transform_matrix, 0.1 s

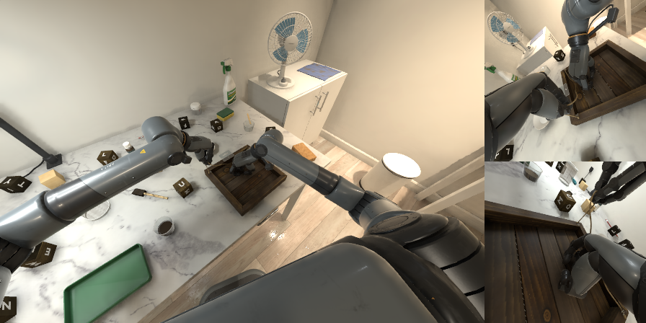R 520 -171 7, 0 0 -100, 42 91 0, 3, tips 17 33 107, 25 60 108, 6 43 75, -13 41 67. L 541 -37 124, 0 0 -100, -49 87 0, 0, tips 15 -45 123, 24 -50 125, 6 -49 126, -13 -48 121. Base. Head -20 50. Camera 123 -27 592, 61 -22 -76, -34 -94 0
right matrix: -0.907 0.421 0.001 0.520 0.421 0.907 0.002 -0.171 -0.001 0.002 -1.000 0.007; gripper: 0.003; thumb: 0.017 0.033 0.107; index: 0.025 0.060 0.108; middle: 0.006 0.043 0.075; ring: -0.013 0.041 0.067
left matrix: -0.871 -0.492 -0.001 0.541 -0.492 0.871 0.001 -0.037 0.000 0.002 -1.000 0.124; gripper: 0.000; thumb: 0.015 -0.045 0.123; index: 0.024 -0.050 0.125; middle: 0.006 -0.049 0.126; ring: -0.013 -0.048 0.121
base: 0.000 0.000 0.000
head: -0.351 0.866

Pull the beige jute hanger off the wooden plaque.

right matrix: -0.907 0.421 -0.001 0.519 0.421 0.907 0.000 -0.172 0.001 0.000 -1.000 -0.003; thumb: 0.017 0.033 0.108; index: 0.025 0.061 0.109; ring: -0.013 0.041 0.066
left matrix: -0.875 -0.484 0.003 0.541 -0.484 0.875 0.010 -0.037 -0.007 0.007 -1.000 0.126; thumb: 0.022 -0.081 0.102; index: 0.022 -0.027 0.113; middle: 0.006 -0.035 0.117; ring: -0.012 -0.048 0.121
